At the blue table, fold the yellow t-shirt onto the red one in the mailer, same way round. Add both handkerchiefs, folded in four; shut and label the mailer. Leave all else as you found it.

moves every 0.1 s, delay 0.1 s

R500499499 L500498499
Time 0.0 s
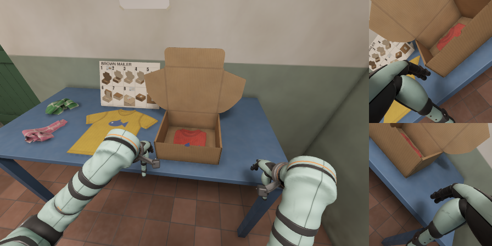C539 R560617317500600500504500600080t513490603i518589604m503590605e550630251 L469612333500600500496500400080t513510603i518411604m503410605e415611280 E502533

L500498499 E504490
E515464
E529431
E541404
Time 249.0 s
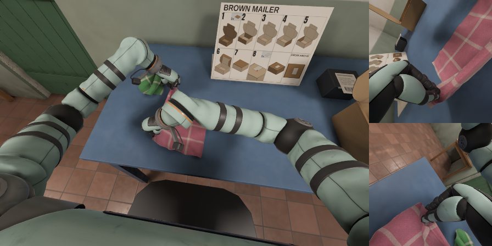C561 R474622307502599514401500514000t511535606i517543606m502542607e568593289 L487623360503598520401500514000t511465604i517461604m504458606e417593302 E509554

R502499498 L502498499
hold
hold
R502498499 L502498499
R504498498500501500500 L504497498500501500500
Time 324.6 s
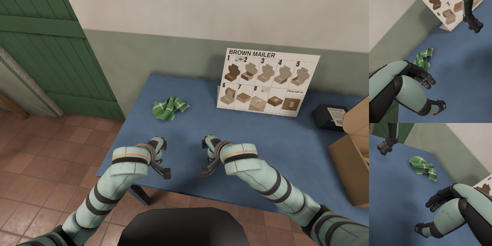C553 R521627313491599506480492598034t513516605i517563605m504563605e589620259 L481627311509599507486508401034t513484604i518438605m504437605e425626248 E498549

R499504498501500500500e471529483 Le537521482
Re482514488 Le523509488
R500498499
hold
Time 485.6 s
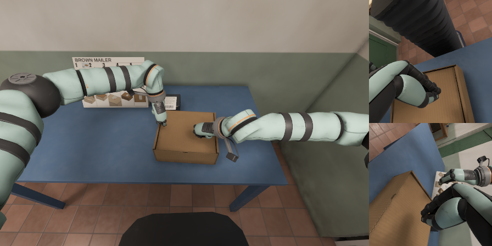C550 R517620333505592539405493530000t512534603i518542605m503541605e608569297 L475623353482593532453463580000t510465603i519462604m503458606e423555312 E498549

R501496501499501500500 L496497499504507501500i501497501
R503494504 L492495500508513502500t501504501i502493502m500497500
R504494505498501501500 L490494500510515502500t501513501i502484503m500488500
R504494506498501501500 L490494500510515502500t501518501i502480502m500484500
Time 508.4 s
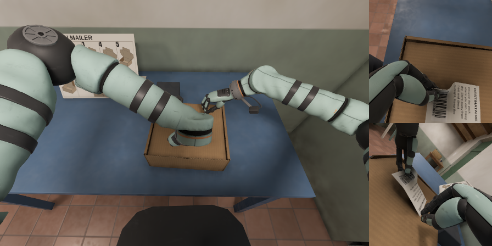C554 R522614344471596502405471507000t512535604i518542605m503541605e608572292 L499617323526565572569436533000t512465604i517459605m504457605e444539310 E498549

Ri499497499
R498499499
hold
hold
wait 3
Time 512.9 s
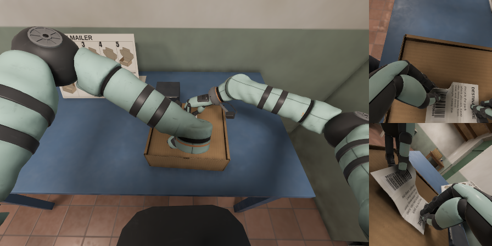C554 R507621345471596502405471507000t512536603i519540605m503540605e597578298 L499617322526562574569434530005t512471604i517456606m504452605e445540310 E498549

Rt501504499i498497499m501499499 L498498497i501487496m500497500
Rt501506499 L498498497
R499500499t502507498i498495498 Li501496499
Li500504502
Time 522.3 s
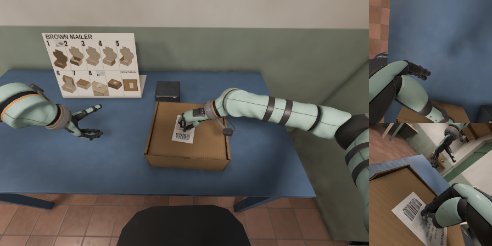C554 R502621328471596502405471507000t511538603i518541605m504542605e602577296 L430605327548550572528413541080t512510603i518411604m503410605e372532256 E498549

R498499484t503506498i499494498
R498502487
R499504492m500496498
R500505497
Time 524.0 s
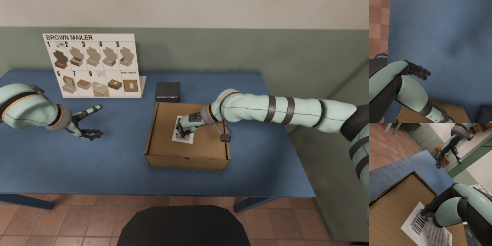C554 R501619322480598502403480510000t511538603i518541605m503542605e601571298 L430606327548550572528413541080t512510603i518411604m503410605e372532257 E498549

hold
R501497499499501496500t503503499i499497499m501499499
R500496499499503492500t502491501i500509502m500510501
R498496499499504491500t501478502i502521502m500521501
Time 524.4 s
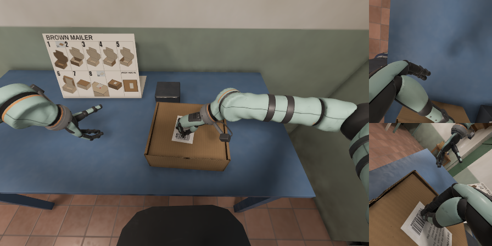C554 R501619322482598502402482511000t511538603i518541605m503542605e600570299 L430605327548550572528413541080t512510603i518411604m503410605e372532257 E498549

R498498499499504491500t501474501i501522501m500523500
R499499499499503491500i500519499
R500500499499503492500i499511498
R501502499t501497500i499505499
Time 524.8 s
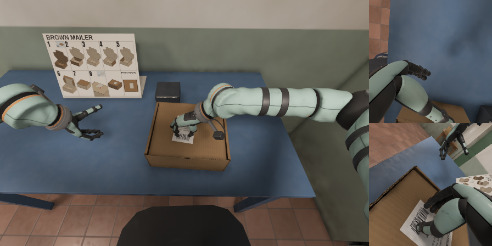C554 R501618322496600501401496517035t512515605i519562607m503564606e596565303 L430606327548550572528413541080t512510603i518411604m503410605e372532257 E498549

R501503499t501499500
R501503499
R501502499
hold
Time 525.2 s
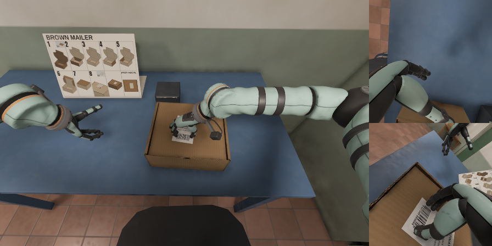C554 R501620322500600500402500518042t513512604i518567606m503567605e595565304 L430606327548550572528413541080t512510603i518411604m503410605e372532257 E498549

hold
hold
R500500499
R501502499
R501503499
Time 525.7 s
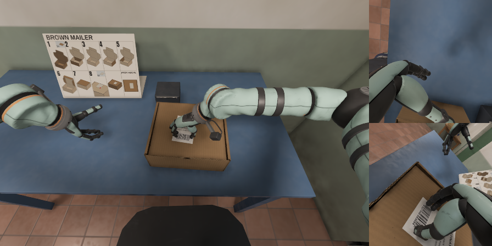C554 R501621322500600500402500518042t513512604i518567606m503567605e594565304 L430606327548550572528413541080t512510603i518411604m503410605e372532257 E498549

R501503499
R501502499
R501502499
Ri500500499
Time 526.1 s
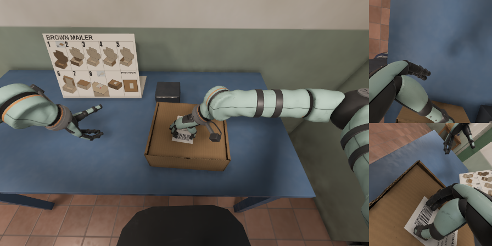C554 R501622322500600500402500518042t513512604i518567606m503567605e594566304 L430606327548550572528413541080t512510603i518411604m503410605e372532257 E498549

R501501499500500499500
hold
hold
R502497501
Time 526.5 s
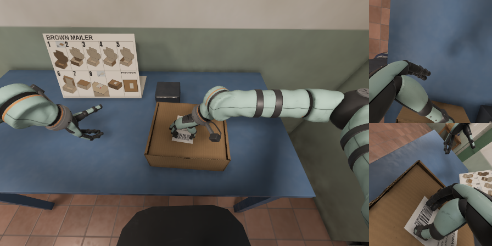C554 R500622322500600501402500518042t513512604i518567605m503566605e594566304 L430606327548550572528413541080t512510603i518411604m503410605e372532257 E498549

R502493503
R503492510
R504493516
R504496517
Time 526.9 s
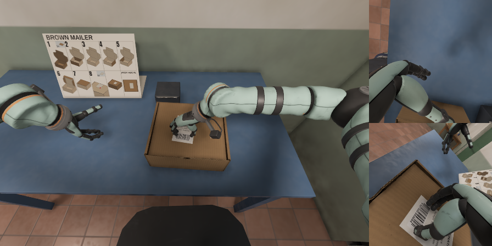C554 R501620324500600500402500518042t513512604i518567605m503567605e594565304 L430606327548550572528413541080t512510603i518411604m503410605e372532257 E498549

R504499516
R503501512
R502503507
R502504503
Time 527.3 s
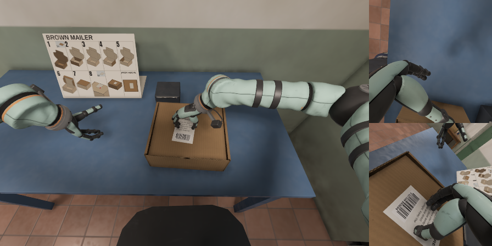C554 R502620332501600500402501518042t513512604i518567605m503567605e593564305 L430606327548550572528413541080t512510603i518411604m503410605e372532257 E498549

R501503500
R500502499
R501502499
hold
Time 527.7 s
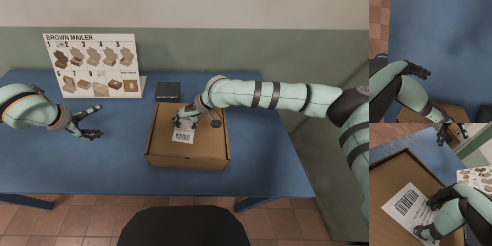C554 R502622333500600500402500518042t513512604i518567605m503566605e593566305 L430605327548550572528413541080t512510603i518411604m503410605e372532257 E498549

hold
R501497500
R502494503
R503492510
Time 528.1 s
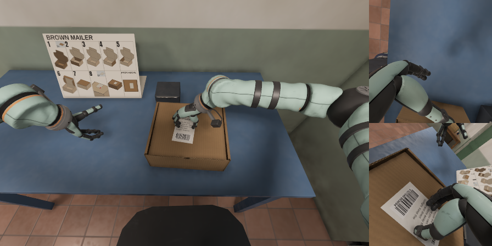C554 R503621333500600500402500518042t513512604i518567605m503567605e593565305 L430606327548550572528413541080t512510603i518411604m503410605e372532257 E498549

R504493515
R504496516
R504499516
R503501512
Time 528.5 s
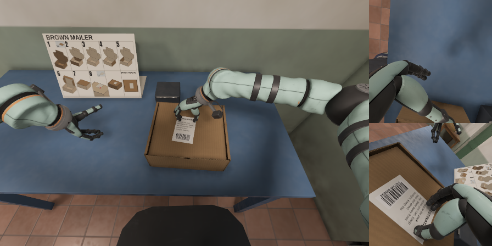C554 R504620340501600500402501518042t513512604i518567605m503567605e592564305 L430605327548550572528413541080t512510603i518411604m503410605e372532257 E498549

R502503507
R501503503
R501503500
R501502498
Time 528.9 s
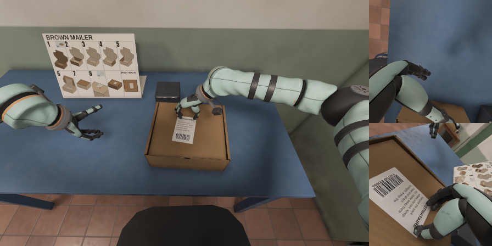C554 R504621343501600500402500518042t513512604i518567605m503567605e591566306 L430606327548550572528413541080t512510603i518411604m503410605e372532257 E498549

R501502498
hold
hold
R502497497501500506500
R503493494502500510500
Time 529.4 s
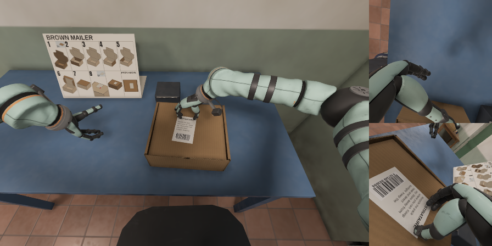C554 R504621344500600501402500518042t513512604i518567605m503566605e591566306 L430606327548550572528413541080t512510603i518411604m503410605e372532257 E498549

R501492488501500507500
R498494481
R497498479
R497501481
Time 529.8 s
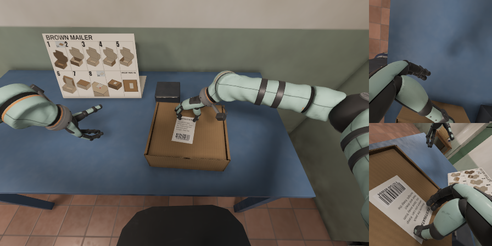C554 R504619339490599502402490518042t513512604i518567605m503567605e595568303 L430605327548550572528413541080t512510603i518411604m503410605e372532257 E498549

R498502486
R499503492
R500504496
R501504498
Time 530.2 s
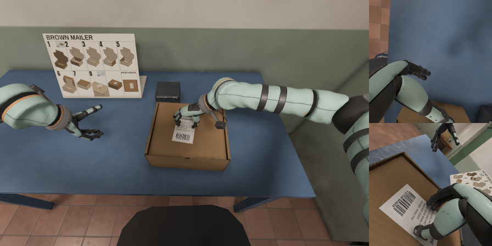C554 R503621333490600502402490518042t513512604i518567605m503567605e597569302 L430606327548550572528413541080t512510603i518411604m503410605e372532257 E498549

R501502499
R501503499
hold
hold
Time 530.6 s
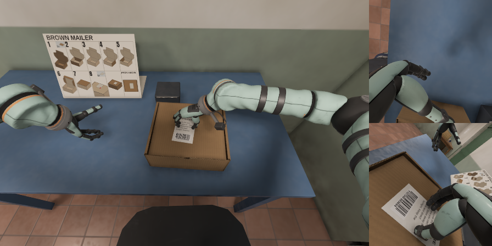C554 R503621333491600502402491518041t512513604i518567605m503567605e597569302 L430606327548550572528413541080t512510603i518411604m503410605e372532257 E498549

R500501499500500501500t500499501
R499499497500500502500
R498497489
R497497480
R497498477t501500500
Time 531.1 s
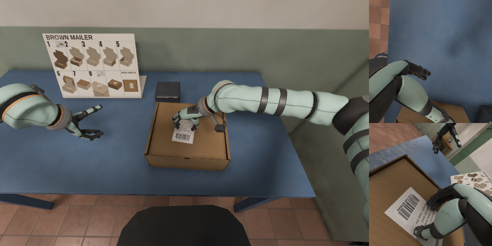C554 R502621329490599502402489518042t512511605i518567605m503567605e597569301 L430606327548550572528413542080t512510603i518411604m503410605e372532257 E498549

R497500479
R498502485
R499503492
R500504496
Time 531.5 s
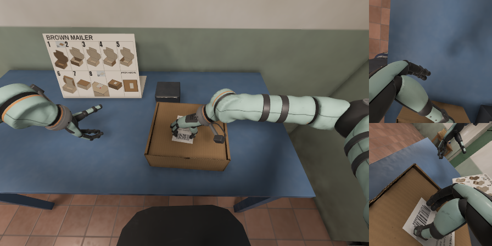C554 R500621322489599502402489518042t512512605i518567605m503567605e598570301 L430605327548550572528413541080t512510603i518411604m503410605e372532257 E498549

R501506498t502501500
R501507499t503501500
R501507499t504501500
hold
